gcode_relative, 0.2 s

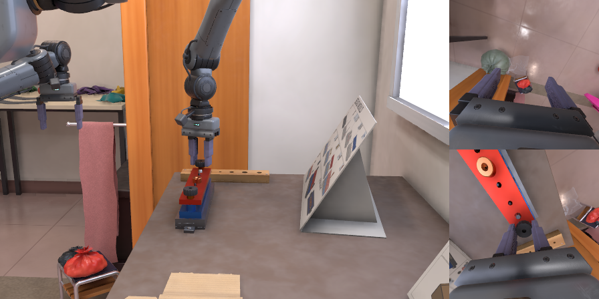R 333 -485 97, 0 0 -100, 42 91 0, 33. L 457 -75 179, 0 0 -100, 0 100 0, 94. Base. Camera -973 -480 466, 97 -5 -25, -5 -100 0

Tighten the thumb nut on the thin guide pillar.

T1 G91 G1 X0.0 Y0.0 Z0.0 A-0.2 B0.1 C-8.6 S47.6
